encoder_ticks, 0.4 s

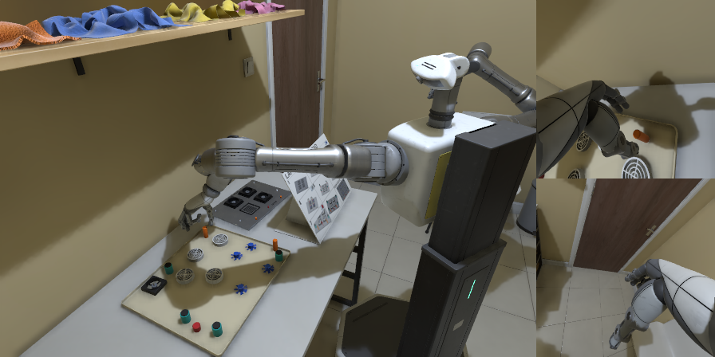R joints -14 85 52 127 91 -91 31, 427 -522 362, 0 0 -100, 100 0 0, 104, tips 9 -10 133, 25 112 135, 7 113 135, -11 113 131. L joints 66 100 -91 95 -118 63 -79, 476 666 73, 0 0 -100, -22 -98 0, 69, tips 12 -8 134, 26 -93 135, 7 -94 135, -11 -44 71. Torso joints 661. Base. Camera -539 856 819, 78 -38 -49, -46 -89 -5
1888,3016,2635,3497,3079,1010,2397,104,9,-10,133,25,112,135,7,113,135,-11,113,131,2798,3189,1010,3127,706,2770,1153,69,12,-8,134,26,-93,135,7,-94,135,-11,-44,71,661,0,0,2048

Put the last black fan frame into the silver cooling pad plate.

1888,3016,2635,3497,3079,1010,2397,104,9,-10,133,25,112,135,7,113,135,-11,113,131,2765,3211,1004,3052,760,2812,1222,70,11,-8,134,26,-93,135,7,-94,135,-11,-44,70,661,0,0,2048
